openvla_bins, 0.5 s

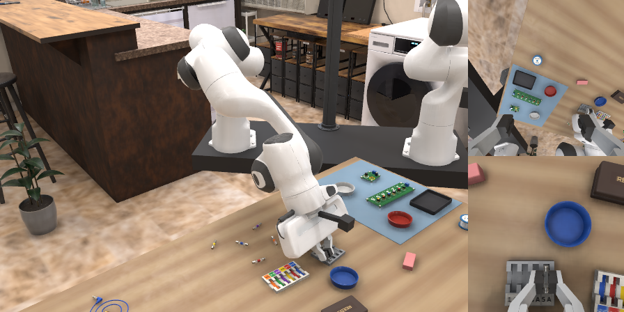R 208 219 1009, 38 92 5, -72 33 -61, 5. L 539 -61 968, 4 89 45, -47 41 -78, 80. Camera 678, -4 -89 -45

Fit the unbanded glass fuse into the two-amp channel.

138 117 133 128 128 128 20 128 128 128 128 128 128 255
